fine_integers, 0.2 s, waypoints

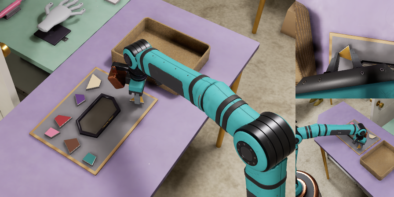R 765 -65 42, 0 0 -100, -60 80 0, 34. Camera 0 584 1301, 46 -42 -79, -66 -75 1
76454,-6453,4179,-9842,29790,15,3414

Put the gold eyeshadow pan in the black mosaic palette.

77020,-4021,5454,-11845,29076,23,3012
